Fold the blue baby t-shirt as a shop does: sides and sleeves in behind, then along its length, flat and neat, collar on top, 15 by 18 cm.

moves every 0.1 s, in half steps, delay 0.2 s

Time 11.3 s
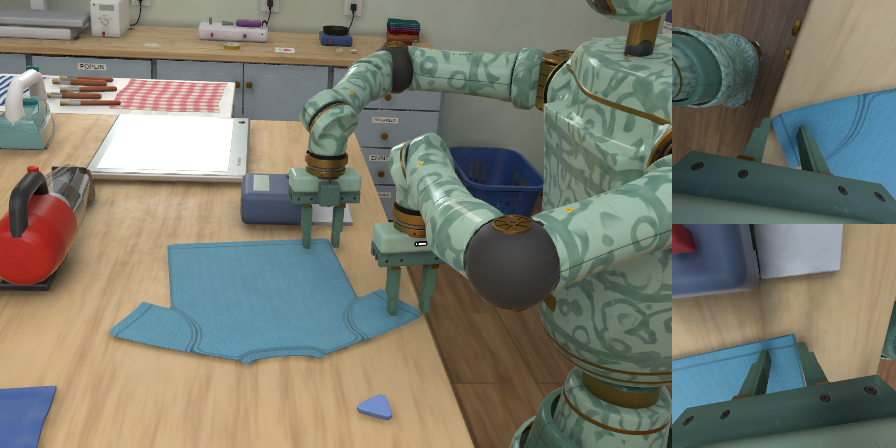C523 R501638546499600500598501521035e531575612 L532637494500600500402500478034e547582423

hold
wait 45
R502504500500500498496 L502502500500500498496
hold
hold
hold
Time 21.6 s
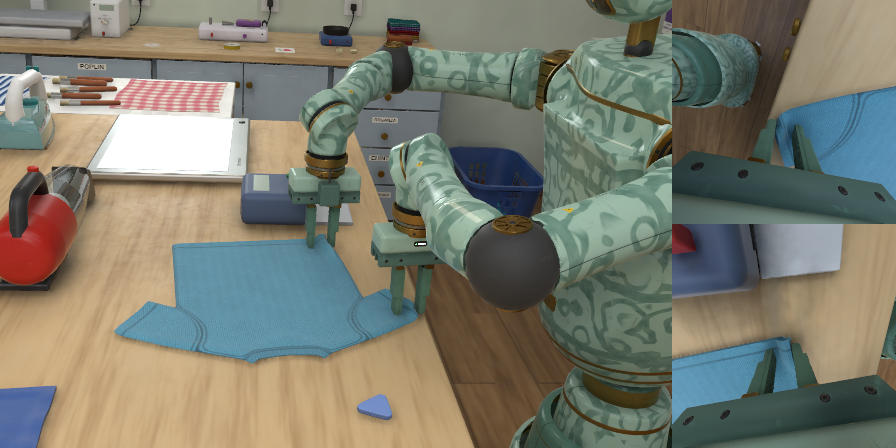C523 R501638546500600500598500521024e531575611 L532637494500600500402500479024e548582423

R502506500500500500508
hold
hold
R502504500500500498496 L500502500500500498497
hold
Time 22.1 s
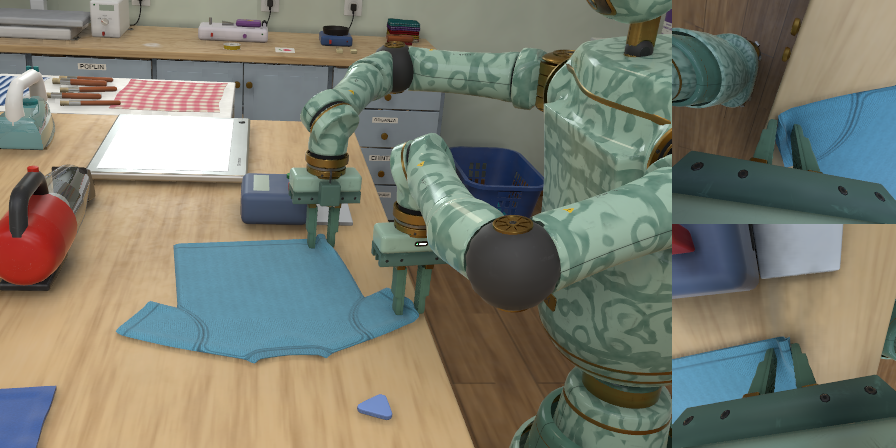C523 R501638546499600500598501521022e531575612 L532637494500600500402500479021e548582423

hold
hold
R502506500500500498496 L502502500500500500496
hold
hold
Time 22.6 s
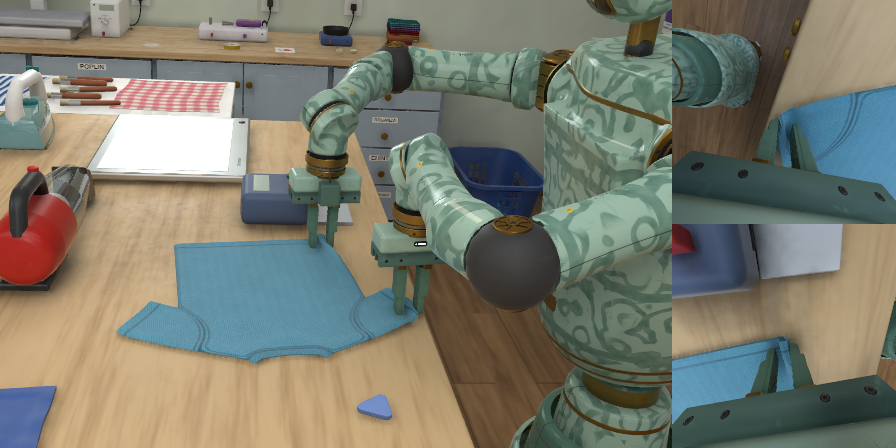C523 R501638546500600500598500521015e531575612 L532637494500600501402500479014e548582423

hold
R502504500500500500493 L500502500500500498493
R502504500500500500493 L500502500500500498493
L500502500500500500495
hold
L502502500
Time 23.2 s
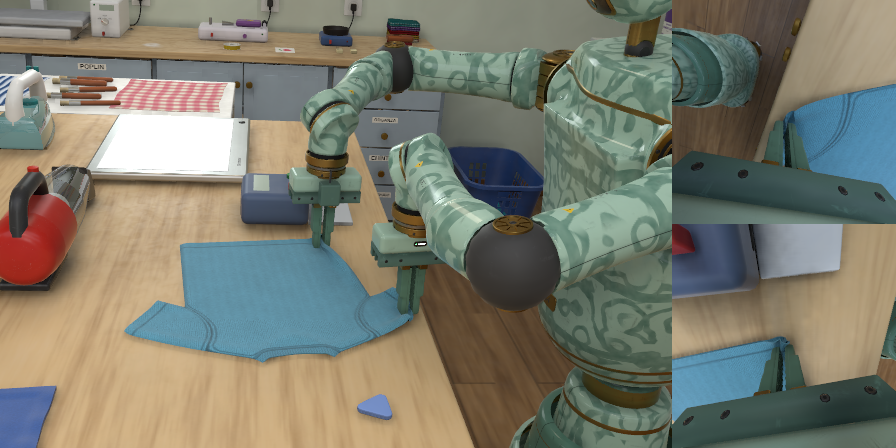C523 R501638546500600500598501521006e531575612 L532637494500600501402501478003e548582423

hold
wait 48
R504504501 L502500498
R506502499 L504496499
R510500497500502498500 L508488497
R515496496 L511482493498502500500
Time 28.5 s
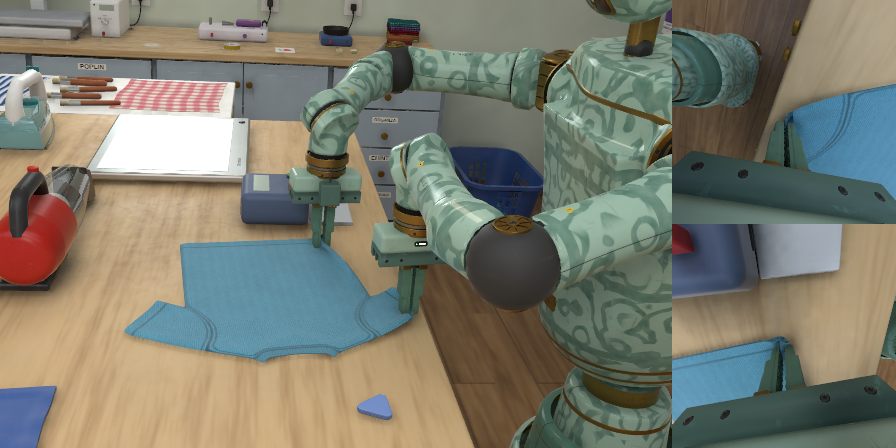C523 R501638546500600500598500521006e531575612 L532637494500600501402500478003e548582423

R519492494 L513476492
R521490493500502500495 L515476490500504500500
R523490491500504500500 L518476488
R526490489500504500500 L520478486500504498500
R528490489 L520480486
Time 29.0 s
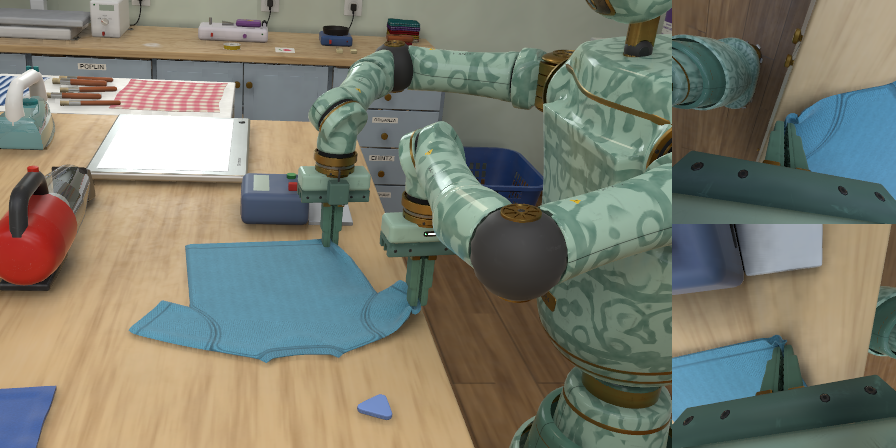C523 R506636545500600500598500519003e531574612 L536631492500600500402500480003e549578420

R530492490500504500500 L522484487500504500500
R532496490 L524490487500504500500
R534498488500504500500 L524494485500504500500
R534500488500504500500 L524498485500504498500
R532500488500504498500 L524500485500504498500
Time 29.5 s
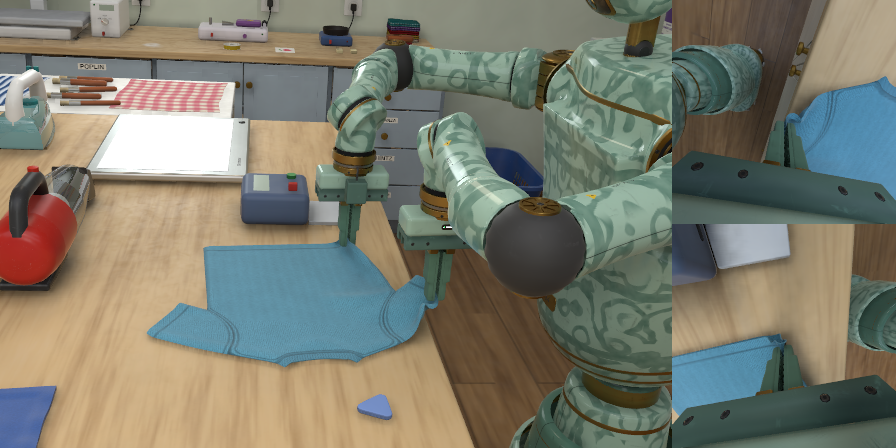C523 R514635542500600500599500516003e531574612 L541628488500600500401500484003e551575416

R532500490500504498500 L524500485500504500500
R532498490500504500500 L524498485498504500500
R530498490500504500500 L522498487498504500500
R528500489500504500500 L520498488500504500500e512508487
R525500491e499512494 L518500488500504498500
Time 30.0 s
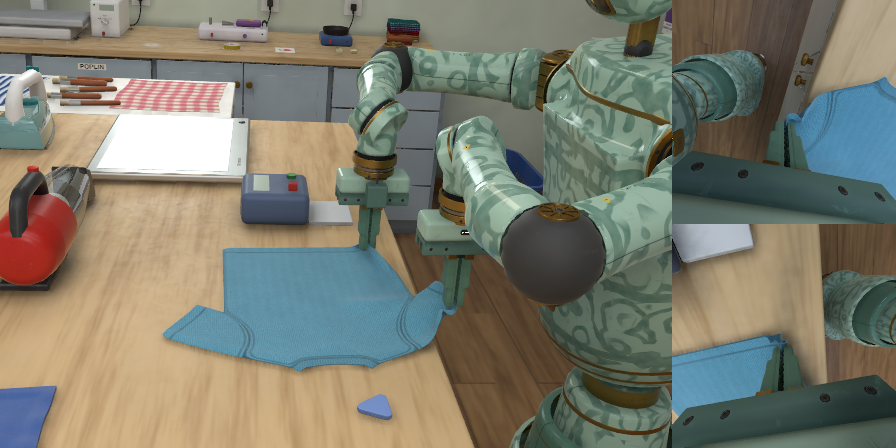C523 R521635539500600500599500512003e530575610 L547628484500600500401500487003e554574412

R523500493500502500500 L518500488
R519500494500502500500 L515500492500502500500
R517500494 L511500493
R513498496500502500500 L509500495500502500500
R508498497 L506500497
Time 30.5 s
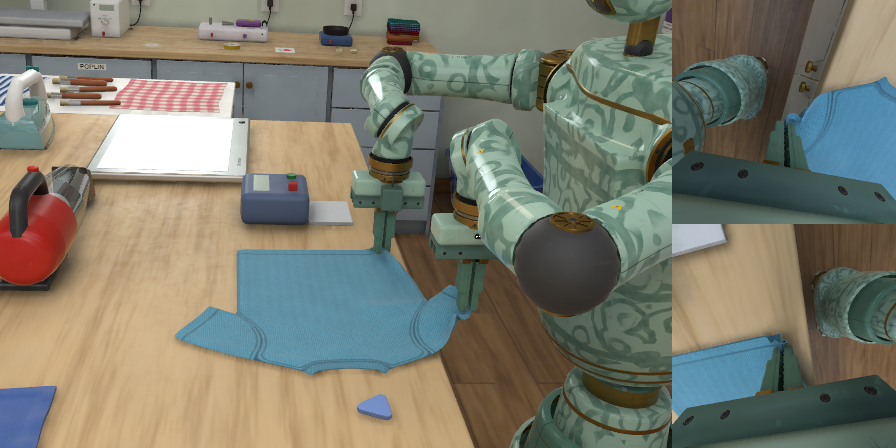C523 R527635537500600500599500511003e530577609 L551628482500600500401500489003e556576409

hold
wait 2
L498496500
R500500500500500498500 L496494499
R498498500 L492492499
R498498500501500496500 L488490498
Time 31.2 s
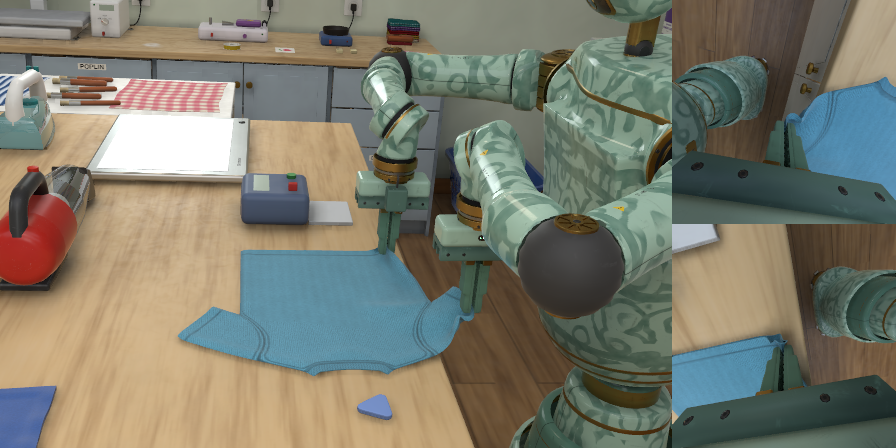C523 R528635537500600500600500510003e530577609 L551627481501600500401501490003e557575409

R498496500 L484486498500500498500
R498496500501500496500 L482482498
R496494499501500494500 L476478499500500498500
R496494499501500492500 L474476499501502496500
R494494499499500492500 L470474498501500494500
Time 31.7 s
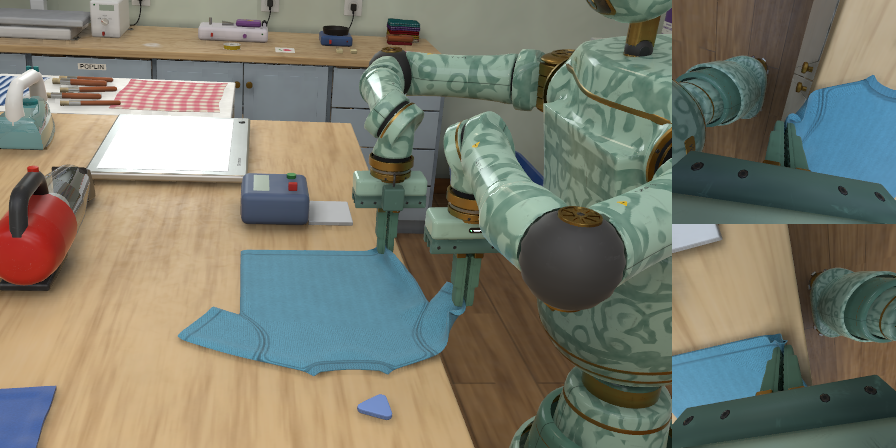C523 R527634537504600501599496510003e530576608 L547624481502600500401502490003e557573409

R494494501499500490500 L466472496501500494500
R494494501502502488500 L464472495501500494500
R492494499504502486500 L460470497501500492500
R490494499502500482500 L458474497502500488500
R490494499503500480500 L456478496502500486500
